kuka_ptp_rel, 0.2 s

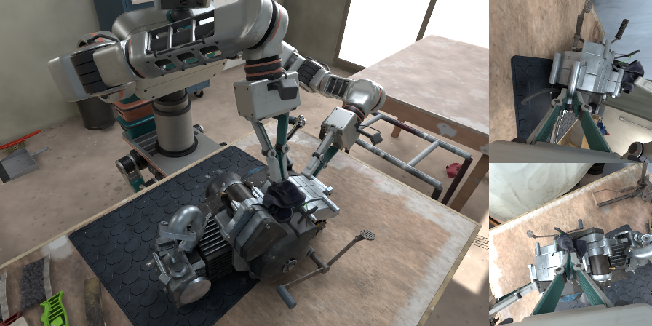R joints 137 22 -89 56 -132 116 6, 818 -254 254, 36 -8 -93, -21 -98 0, 2. L joints 98 8 -49 54 -106 86 5, 780 -69 115, 4 -85 -52, -9 -52 85, 17. Torso joints 130. Camera 1092 -624 654, -54 55 -64, 69 72 3

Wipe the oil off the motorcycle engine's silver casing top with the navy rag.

R: PTP_REL {A1 0.45, A2 1.97, A3 0.22, A4 5.03, A5 -0.08, A6 1.00, A7 2.51}
R: GRIP(0.0)
L: GRIP(0.0)
